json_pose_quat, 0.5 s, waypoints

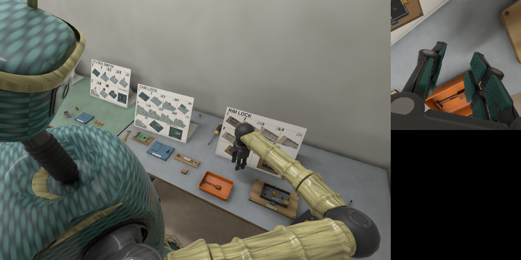R 656 61 109, 0 0 -100, -36 -93 0, 38. Base. Camera 152 -338 976, 37 60 -71, 83 -56 -3
{"arm": {"position": [0.656, 0.061, 0.109], "rotation": [0.000, 0.983, -0.182, -0.001], "gripper": 0.038}, "base": [0.000, 0.000, 0.000]}

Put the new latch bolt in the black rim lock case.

{"arm": {"rotation": [0.000, 0.984, -0.180, 0.000]}, "base": [0.000, 0.000, 0.034]}
